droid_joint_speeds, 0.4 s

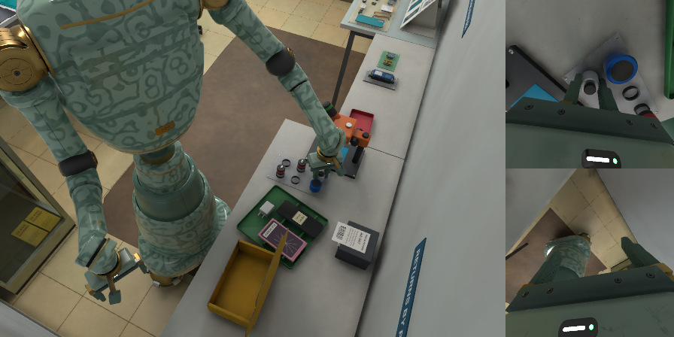R joints 6 -2 13 99 133 126 122, 365 -303 132, 0 0 -100, 0 -100 0, 110. L joints 24 36 -35 53 68 -72 -4, 399 430 23, 0 0 -100, -42 -91 0, 30. Torso joints 441. Base. Camera 813 -228 1093, -45 37 -81, 62 79 1

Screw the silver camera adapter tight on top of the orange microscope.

[0.00, 0.00, 0.00, 0.00, 0.00, 0.00, 0.00, 0.00, -0.09, 0.17, 0.04, 0.40, 0.10, -0.25, 0.28, 1.00, 0.000, 0.000, 0.000, 0.000]
